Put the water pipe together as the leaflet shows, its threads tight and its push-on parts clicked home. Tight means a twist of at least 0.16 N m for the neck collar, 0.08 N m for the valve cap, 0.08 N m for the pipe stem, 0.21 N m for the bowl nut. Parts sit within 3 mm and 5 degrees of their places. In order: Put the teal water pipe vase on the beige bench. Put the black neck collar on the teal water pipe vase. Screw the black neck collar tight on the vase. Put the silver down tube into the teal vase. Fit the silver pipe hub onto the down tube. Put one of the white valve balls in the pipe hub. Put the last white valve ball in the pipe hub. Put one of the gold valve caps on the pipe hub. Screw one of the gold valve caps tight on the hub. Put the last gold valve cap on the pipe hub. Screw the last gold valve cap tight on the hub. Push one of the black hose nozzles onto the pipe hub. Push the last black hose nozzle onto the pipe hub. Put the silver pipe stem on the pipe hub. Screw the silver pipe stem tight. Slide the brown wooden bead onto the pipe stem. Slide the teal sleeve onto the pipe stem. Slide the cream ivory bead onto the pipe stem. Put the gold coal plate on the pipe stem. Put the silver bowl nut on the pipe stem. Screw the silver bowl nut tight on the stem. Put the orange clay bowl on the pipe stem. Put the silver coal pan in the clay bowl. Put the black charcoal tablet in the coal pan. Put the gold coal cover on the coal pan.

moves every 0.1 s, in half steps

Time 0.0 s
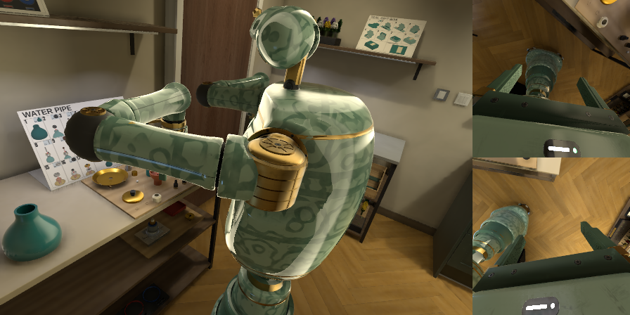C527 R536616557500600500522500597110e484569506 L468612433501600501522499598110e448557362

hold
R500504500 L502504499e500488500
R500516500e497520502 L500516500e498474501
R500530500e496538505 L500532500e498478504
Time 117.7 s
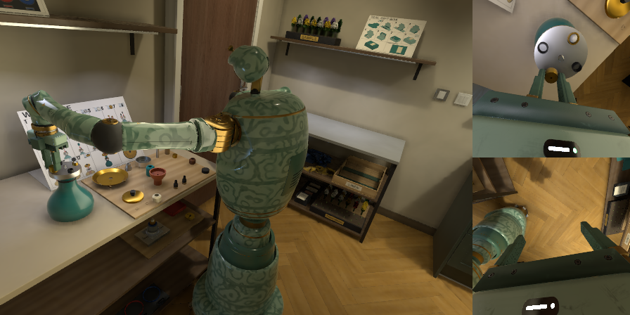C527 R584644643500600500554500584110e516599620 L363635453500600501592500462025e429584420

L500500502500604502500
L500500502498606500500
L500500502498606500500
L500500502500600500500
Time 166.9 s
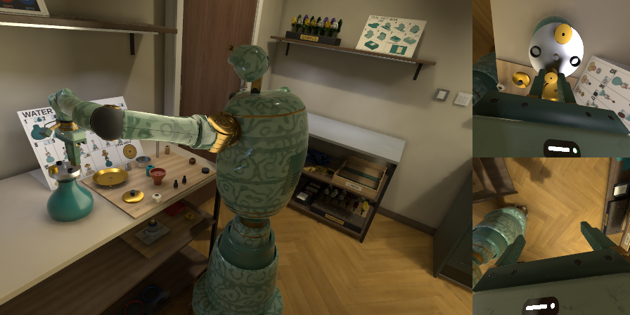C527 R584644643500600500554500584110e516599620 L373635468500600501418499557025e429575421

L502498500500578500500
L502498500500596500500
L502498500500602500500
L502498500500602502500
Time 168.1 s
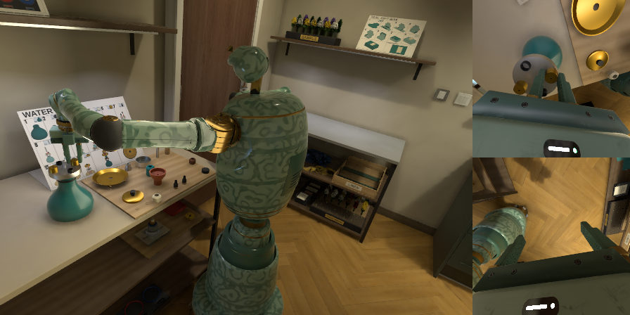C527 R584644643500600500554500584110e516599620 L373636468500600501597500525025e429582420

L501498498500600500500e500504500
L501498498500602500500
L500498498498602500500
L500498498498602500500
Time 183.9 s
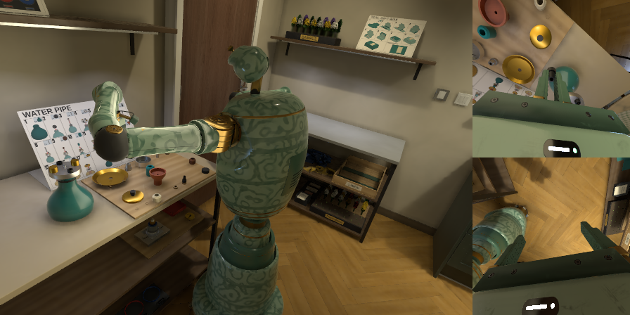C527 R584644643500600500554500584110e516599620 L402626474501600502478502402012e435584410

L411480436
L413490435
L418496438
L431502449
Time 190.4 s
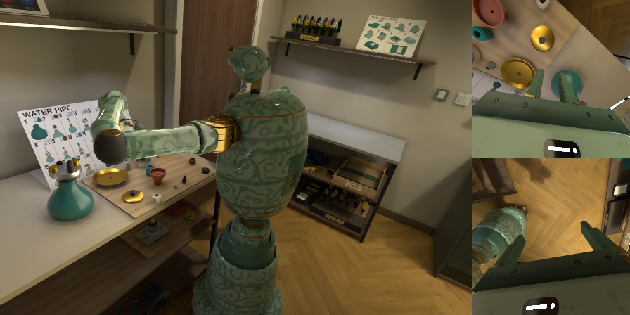C527 R584644643500600500554500584110e516599620 L408636481500600500478500402029e433588413

L580534562
L580534562
L579534560
L579532560
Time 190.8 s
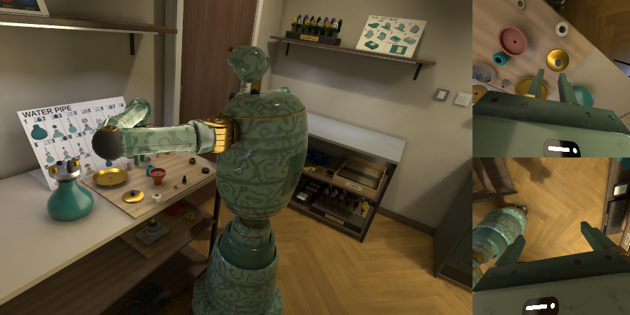C527 R584644643500600500554499584110e516599620 L425644495500600499478499402029e427590422

L577532561
L577532559
L579532560
L579532560502502500500
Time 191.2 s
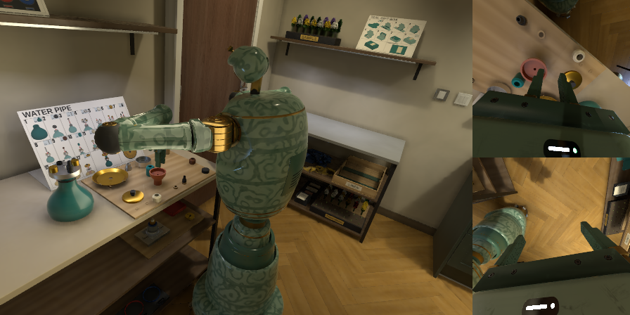C527 R584644643500600500554499584110e516599620 L442651508500600499478499402029e421594439

L577532561
L576534557
L572534554
L554540542
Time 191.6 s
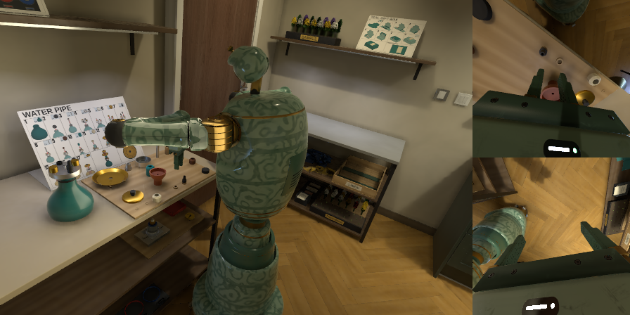C527 R584644643500600500554499584110e516599620 L459659521500600500478500403029e420599460

L534544527502500500500
L518540512
L505530503
L500514500
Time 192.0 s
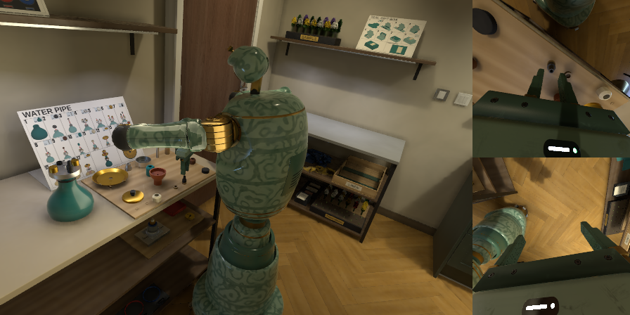C527 R584644643500600500554500584110e516599620 L464668525501600500478500402029e421605466

L500504500
hold
hold
L501510498
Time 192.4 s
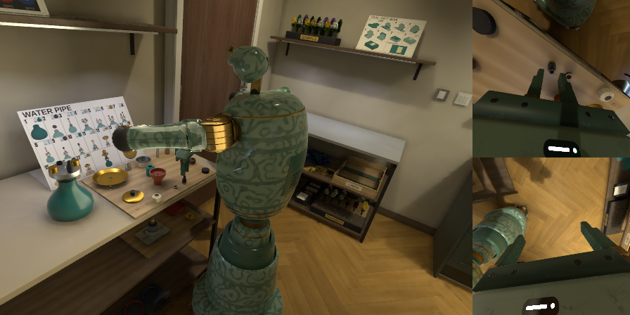C527 R584644643500600500554500584110e516599620 L464669525501600500478500403029e421606466

L501522498
L500526498
L500526498
L500520500
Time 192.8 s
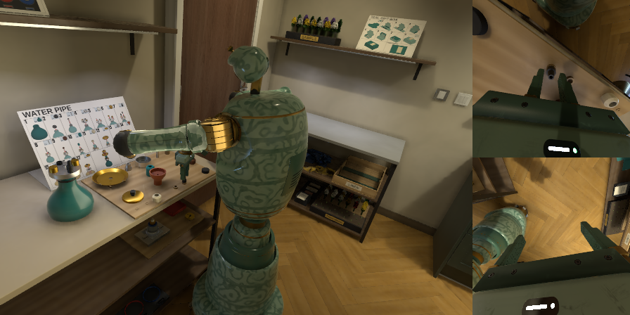C527 R584644643500600500554500584110e516599621 L463674525501600500478500403029e422610465

L502514500
L502508500
hold
hold
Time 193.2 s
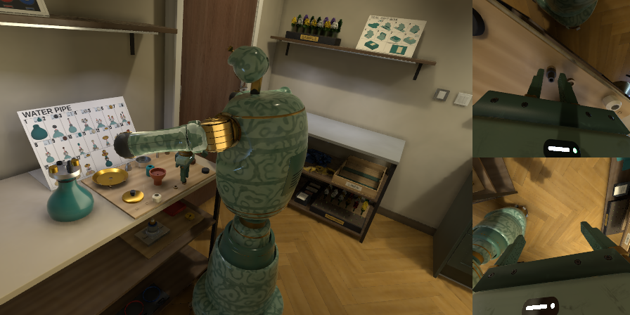C527 R584644643500600500554500584110e516599620 L464676525501600500478500403029e423611465

L500498500500500500471
hold
hold
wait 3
L500478500
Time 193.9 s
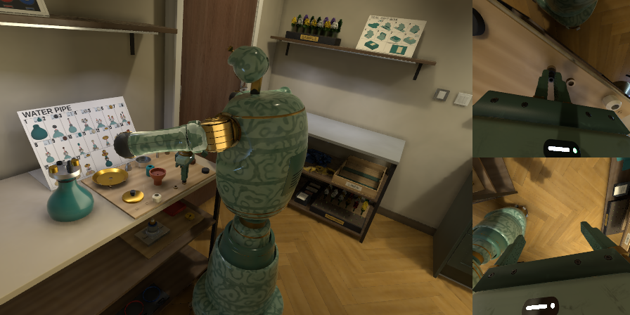C527 R584644643500600500554500584110e516599620 L464676525501600500478500403012e423611465

L498456499
L483444490
L464438478
L444434467
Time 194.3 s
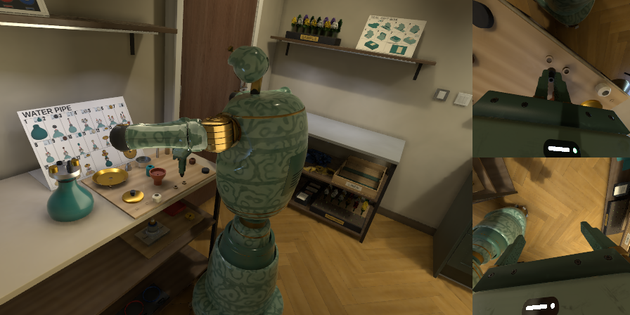C527 R584644643500600500554500584110e516599621 L459664523500600501478501403012e420602461

L431434458
L427436455
L425436455
L423436456
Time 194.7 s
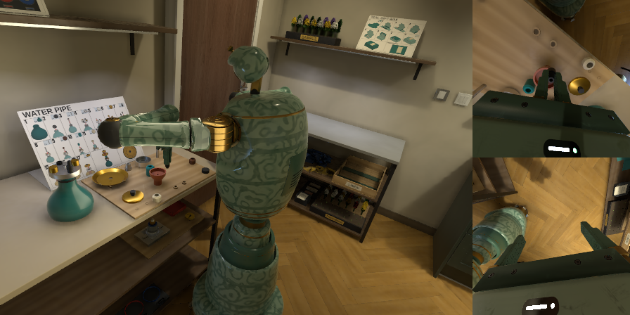C527 R584644643500600500554500584110e516599621 L444650513501600501478501403012e420592444

L425436457
L423434456
L423434456
L425436455
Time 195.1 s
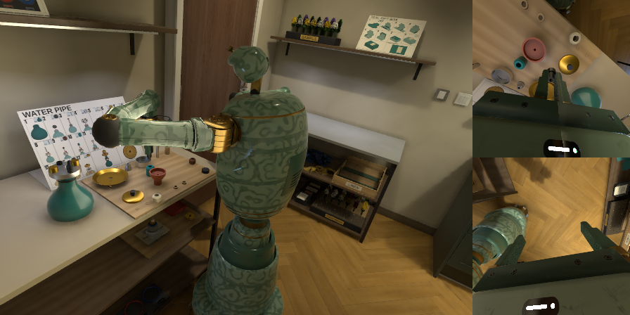C527 R584644643500600500554500584110e516599621 L427635504501600501477501403012e424585430

L422438454
L420444454
L415450451
L412460448
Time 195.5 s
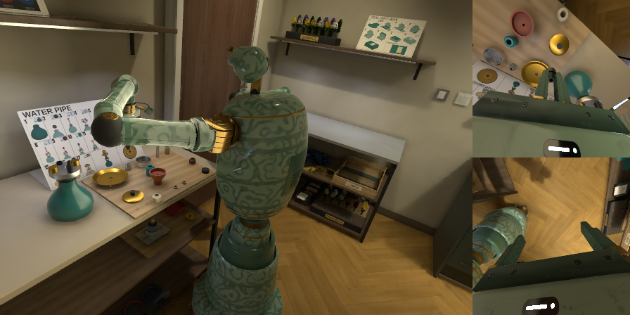C527 R584644643500600500554500584110e516599621 L409623493501600501477501403012e427581424

L410472447
L408486445
L406496446
L406506446
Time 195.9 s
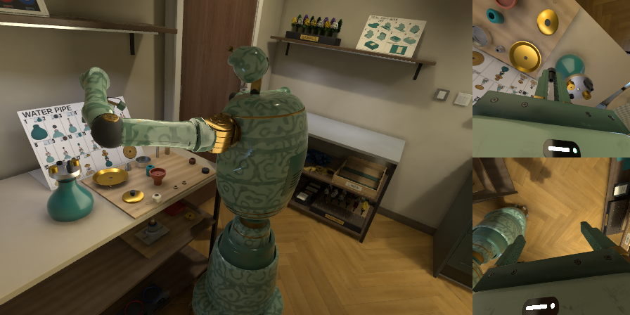C527 R584644643500600500554500584110e516599621 L389619482501600501477502403012e427582422

L406514446
L408518447
L413518450
L427518457
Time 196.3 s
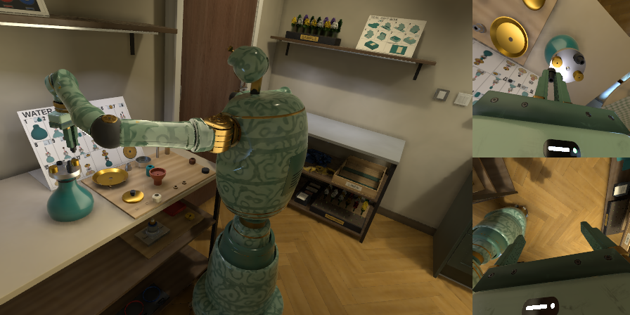C527 R584644643500600500554500584110e516599621 L369622470502600502477502403012e425584427

L444518467
L466522480
L485524491
L495516497
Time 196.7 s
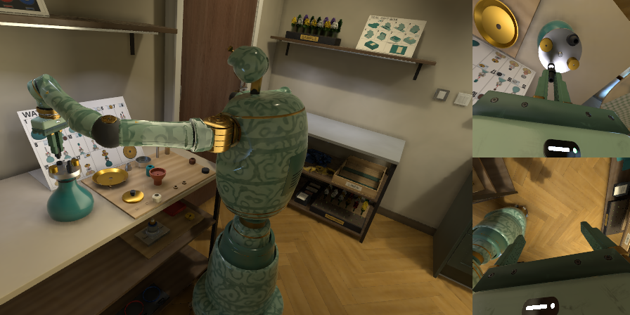C527 R584644643500600500554500584110e516599620 L361627465501600501477501403012e423586431

hold
L502500500
hold
hold
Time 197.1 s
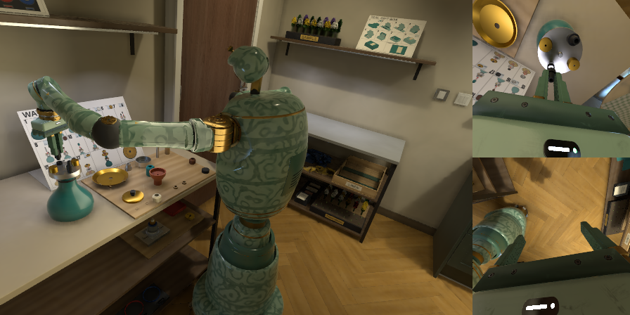C527 R584644643500600500554500584110e516599620 L361628465500600501477501403012e423587431

L500502500
L502504501
L502504501
L502504500
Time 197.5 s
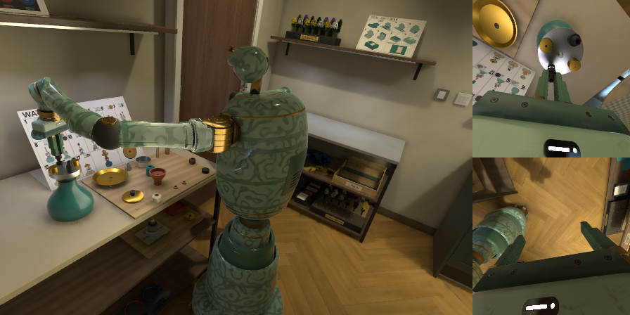C527 R584644643500600500554500584110e516599620 L361629465500600501478501403012e424587431

L502508500
L500510500
L500510500
L500510500
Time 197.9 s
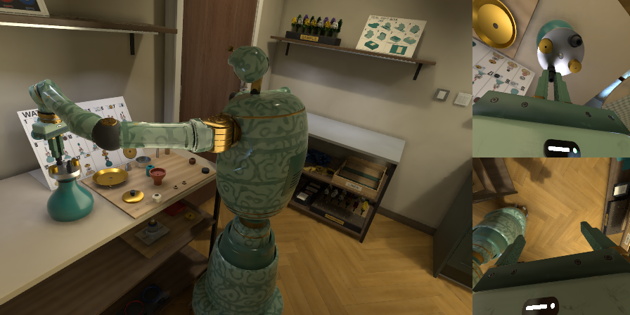C527 R584644643500600500554500584110e516599620 L361630465500600501478501403012e424588431

L500498500
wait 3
L500500500
hold
hold
L500506500
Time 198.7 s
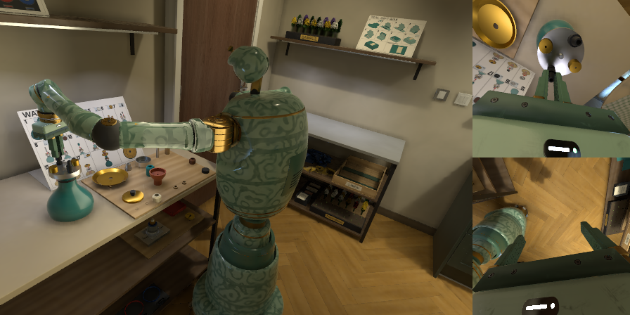C527 R584644643500600500554500584110e516599620 L361630465501600501478501403012e424588431

L500510500
L500516500
L500520500501500498500
L500524500
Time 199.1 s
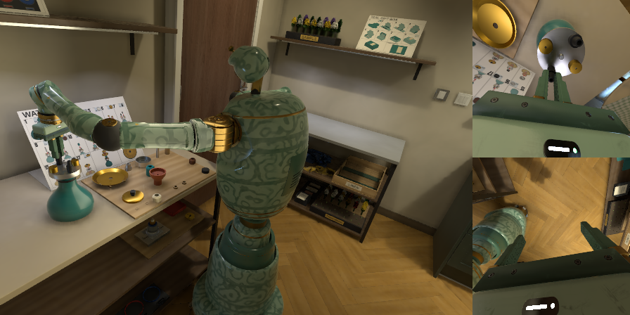C527 R585644643500600500554500584110e516599620 L361631465500600501478502403012e424588431

L500526500
hold
L500522500500500498500
hold
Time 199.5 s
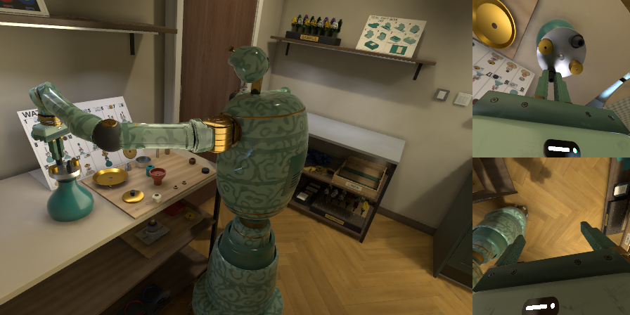C527 R585644643500600500554500584110e516599620 L361632465501600501478501403012e424589431

hold
L502512500
L502508500
L502504500
L502500500
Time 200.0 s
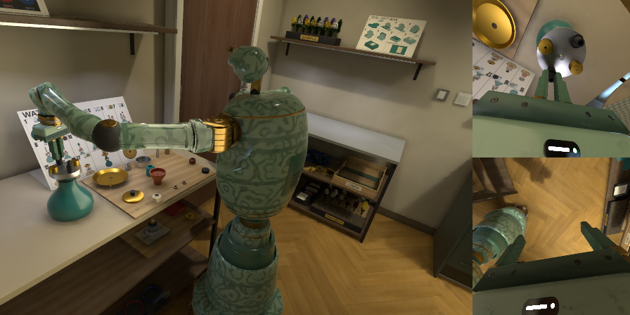C527 R584644643500600500554500584110e516599621 L361632465501600501478501403012e424589431

L502498500
hold
L502496500
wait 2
L502498500
L502498500500500500514
hold
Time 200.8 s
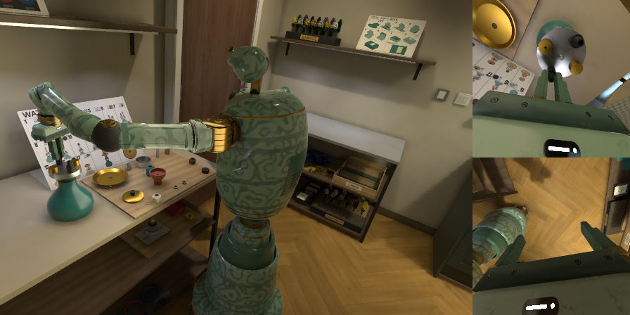C527 R584644643500600500554500584110e516599621 L361632465501600501478501403026e424589431

hold
L500500500
hold
hold
hold
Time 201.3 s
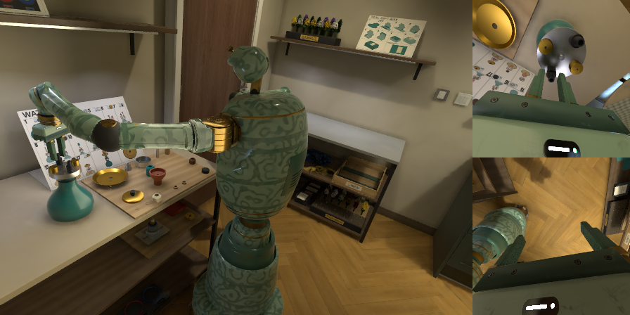C527 R584644643500600500554500584110e516599620 L361632465501600501478501403026e424589431

L502478500
L502460501
L504458507500494500500
L508468516500488500500
